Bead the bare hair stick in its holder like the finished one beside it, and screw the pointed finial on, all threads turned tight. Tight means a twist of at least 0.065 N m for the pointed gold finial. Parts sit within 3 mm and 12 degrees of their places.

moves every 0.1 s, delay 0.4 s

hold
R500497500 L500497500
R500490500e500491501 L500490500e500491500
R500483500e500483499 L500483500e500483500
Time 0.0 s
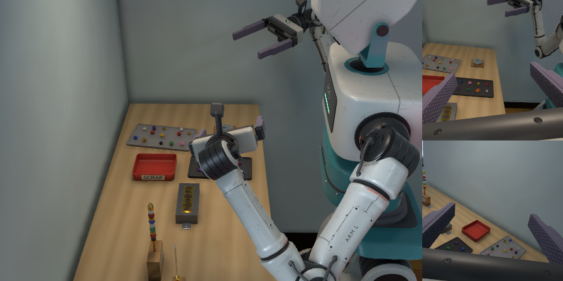C533 R524649616415516449448491585128e612703626 L511654504514532594596471496128e545686411

R500481500e500480498 L500481500e501480500
R500484500e501482498 L500484500e502482500
R500490500e501489498 L500490500e501489500
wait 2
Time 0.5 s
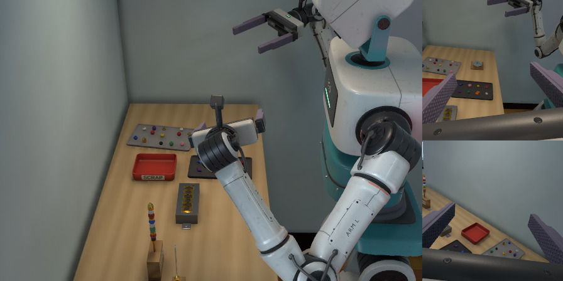C533 R524644616415515449448491585128e612699626 L511648504513532594596471496128e545682411

hold
hold
hold
B500500502
B500500508
B500500517
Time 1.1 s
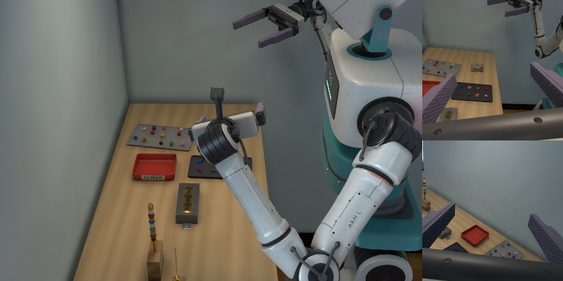C533 R524640616415516449448491585128e612694625 L511645504514532594596471496128e545677411

B500500527
R499500499 L500500499 B500500536
B500500544
B500500551
B500500557
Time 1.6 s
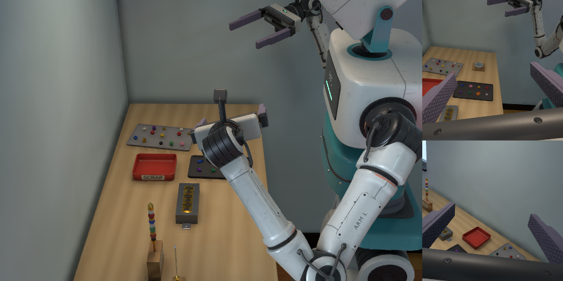C533 R521640613417515446444491583128e609694626 L511645500510532594596471499128e548677409

B500500563
B500500568
R500500499 L500500499 B500500573
B500500576
B500500578
